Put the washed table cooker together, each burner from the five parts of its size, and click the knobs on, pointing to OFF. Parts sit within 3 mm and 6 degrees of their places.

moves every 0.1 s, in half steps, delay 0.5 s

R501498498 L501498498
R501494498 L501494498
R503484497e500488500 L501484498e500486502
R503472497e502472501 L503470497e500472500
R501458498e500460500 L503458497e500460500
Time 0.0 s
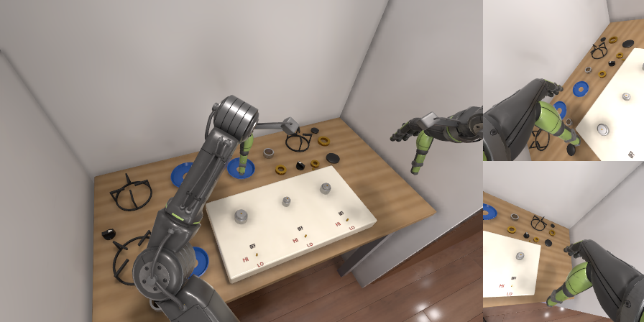C548 R609610361500600499502501600096t515488623i521606624m504606625r487607622l472604602e658606298 L504613360501600500498500400096t515512623i521394624m504394625r487393622l472396602e469613287

R501450498e496456499 L501450498e504454501
R501446498e494454499 L501446498e507454503
R501452498e496456501 L503450497e505456503
R501454498e498458500 L503452497e502456501
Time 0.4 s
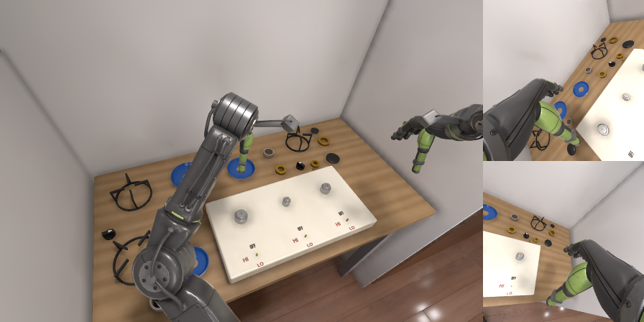C548 R609609361500600499502501600096t515488623i521606624m504606625r487607622l472604602e657605298 L504612360501600500498500400096t515512623i521394624m504394625r487393622l472396602e469612287

R501456498e500458500 L501454498e500458502
R503456495e500458500 L501456498e500458502
R503456495e500460500 L501458498e500460500
R501458498e499462502 L501458496e500460500
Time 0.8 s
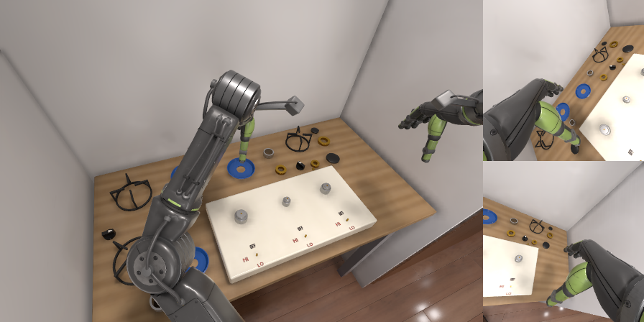C548 R609599361500600499502501600096t515488623i521606624m504606625r487607622l472604602e657595298 L504602360501600500498500400096t515512623i521394624m504394625r487393622l472396602e470603287

R501458498e499460502 L501456496e500460502
R501458498e500460502 L501456498e500460502
R503456497e500458500 L503456497e502458501
R503458497e500460500 L503458497e500460502
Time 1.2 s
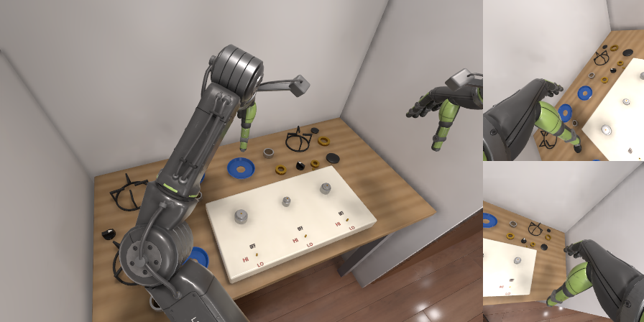C548 R609588361500600499502501600096t515488623i521606624m504606625r487607622l472604602e657586297 L504591360501600500498500400096t515512623i521394624m504394625r487393622l472396602e470593288

R503466497e505466503 L503466497e496464501
R501480496e507478504 L501480498e494476499
R501494498
hold
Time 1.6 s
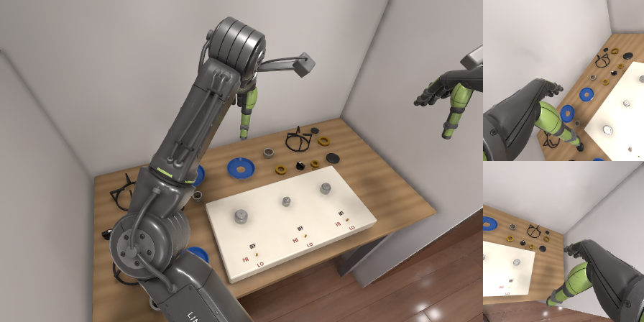C548 R609580361500600499502501600096t515488623i521606624m504606625r487607622l472604602e657577298 L504584360501600500498500400096t515512623i521394624m504394625r487393622l472396602e470584288

hold
hold
hold
B502500502
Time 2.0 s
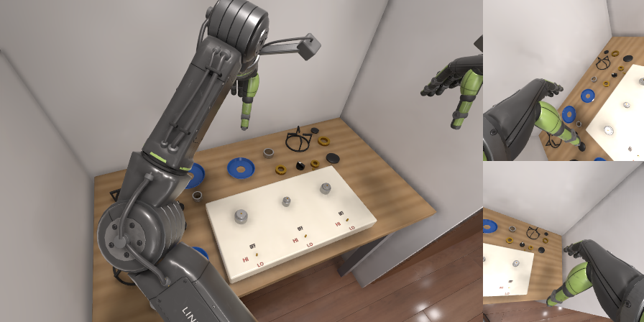C548 R609573361500600499502501600096t515488623i521606624m504606625r487607622l472604602e658569298 L504577360501600500498500400096t515512623i521394624m504394625r487393622l472396602e469577287

B508500509
B518500519
L501500504 B528499530
B536500539
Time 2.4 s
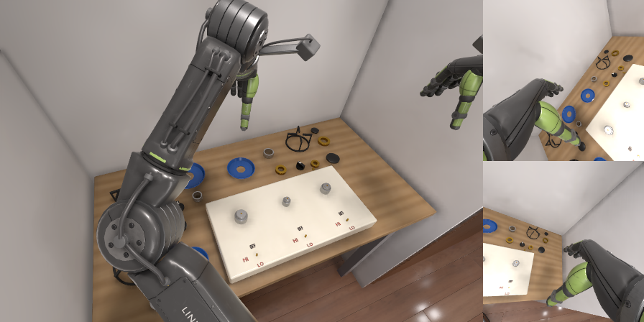C548 R609574361500600499502501600096t515488623i521606624m504606625r487607622l472604602e658569298 L504577360501600500498500400096t515512623i521394624m504394625r487393622l472396602e469577287

B543500546
B548500550
B551500553
B551501555
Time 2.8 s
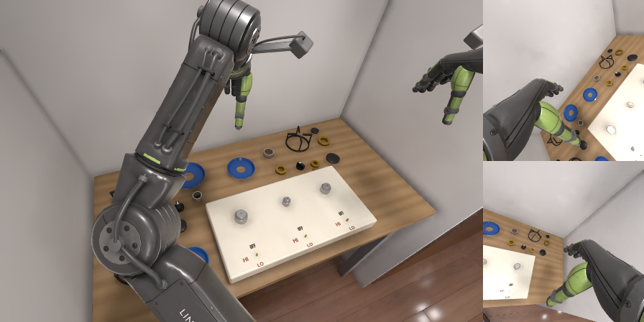C548 R604573365500600500498500600096t515488623i521606624m504606625r487607622l472604602e656569304 L499576361501600501502501400096t515512623i521394624m504394625r487393622l472396602e467577288

B549501554
B546501549
B541500543
B533500535
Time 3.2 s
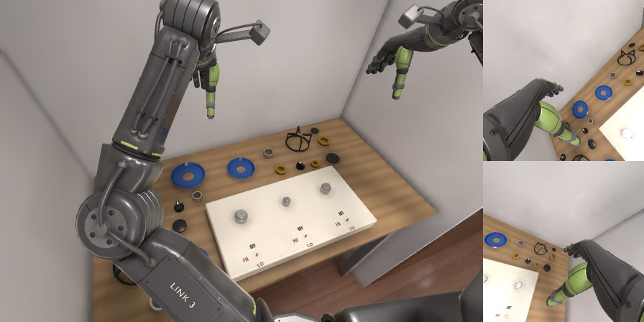C548 R584574389500600499484501599096t515488623i521606624m504606625r487607622l472604602e645570331 L481577370501600500516500401096t515512623i521394624m504394625r487393622l472396602e460577291

B524500526
B514500516
hold
hold
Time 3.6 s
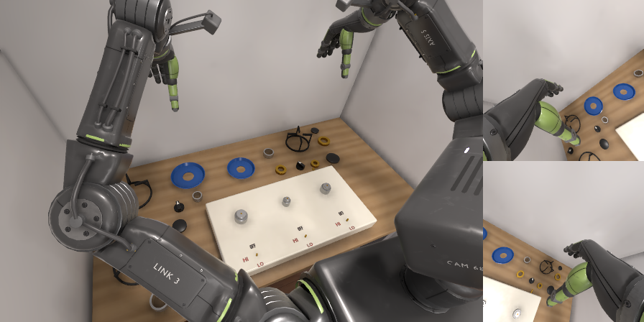C548 R561574407501600499471501596096t515488623i521606624m504606625r487607622l472604602e627569362 L462577373501600500530500404096t515512623i521394624m504394625r487393622l472396602e451577293

hold
hold
hold
hold
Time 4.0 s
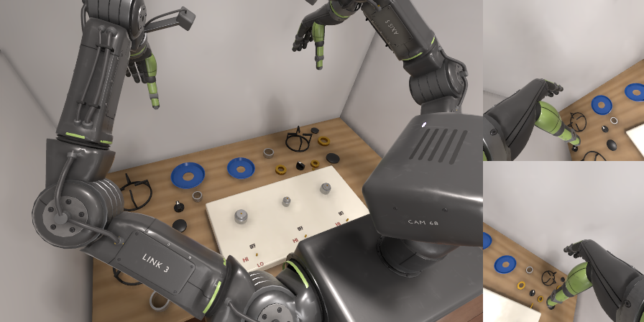C548 R546574417501600499463501593096t515488623i521606624m504606625r487607622l472604602e616569377 L450577375501600500537500407096t515512623i521394624m504394625r487393622l472396602e446577293

hold
R505496495
hold
hold
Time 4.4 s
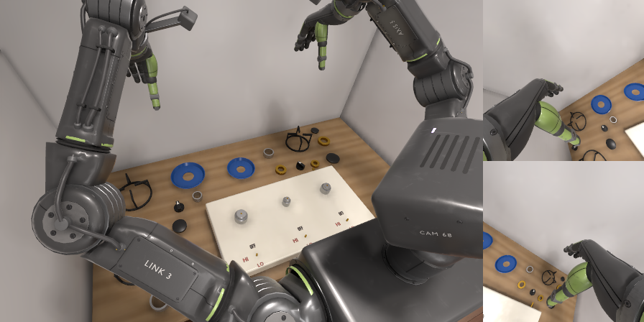C548 R547573415501600499463501593096t515488623i521606624m504606625r487607622l472604602e616569377 L450576373501600501537500407096t515512623i521394624m504394625r487393622l472396602e446577293

hold
R500502500499500502500
R493504497497498505500
R488506493494498510500
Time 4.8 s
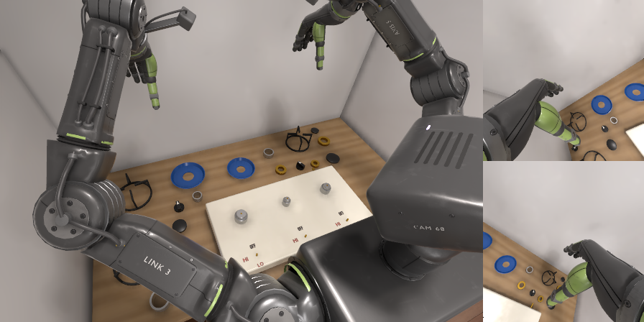C548 R546574416501600499463501593096t515488623i521606624m504606625r487607622l472604602e616569377 L450577374501600500537500407096t515512623i521394624m504394625r487393622l472396602e446577293

R482508486489498515500e505504503
R477510481486498520500e509508504
R472512476483496523500e508512506
R464514471478496528500e506514509
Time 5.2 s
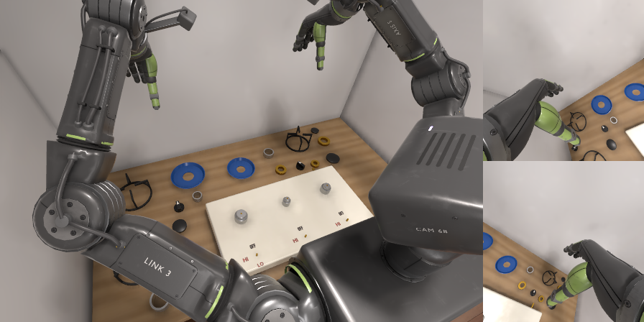C548 R546574416500600498463501593096t515488623i521606624m504606625r487607622l472604602e616570377 L450577374501600501537500407096t515512623i521394624m504394625r487393622l472396602e446577293

R462512468471498532500e512514507
R458510461465498535500e514514507
R458504454458500539500e514520509
R459498448452502540500e515524511
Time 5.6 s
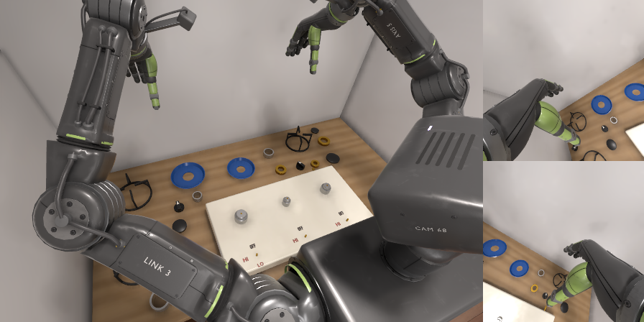C548 R540576413488599490461504592096t515488623i521606624m504606625r487607622l472604602e617571378 L450577374501600500537500407096t515512623i521394624m504394625r487393622l472396602e446577293

R460490446444504542500e517528512
R464482443434506542500e519528512
R471472447425508540500e521526509
R479460454419510540500e523526509
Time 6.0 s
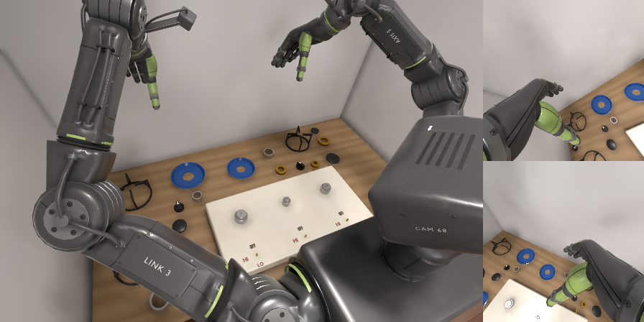C548 R530579404466588468457515589096t515488623i521606624m504606625r487607622l472604602e620574380 L450577374501600500537500407096t515512623i521394624m504394625r487393622l472396602e446577293

R485452462410512538500e525530509
R493448477401514534500e526530506
R501446496394514529500e524534507
R508446515387514527500e524534507
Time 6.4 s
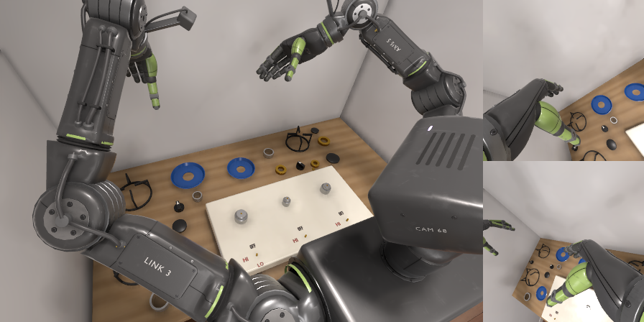C548 R521576393444559441453535581096t515488623i521606624m504606625r487607622l472604602e624579382 L450577374501600501537500407096t515512623i521394624m504394625r487393622l472396602e446577293

R515454536382514522500e526532504
R519468555377514519500e529532501
R523486571372514516500e527536502
R526508584369512513500e529534499
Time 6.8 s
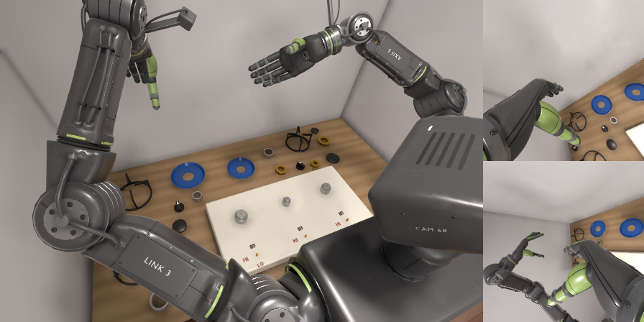C548 R516562385428487431444569545096t515488623i521606624m504606625r487607622l472604602e630585383 L450577374501600500537500407096t515512623i521394624m504394625r487393622l472396602e446577293

R528532592367512511500e527536500
R530558592368512509500e528534497
R531584587368512507500e526532496
R533610578368514507500
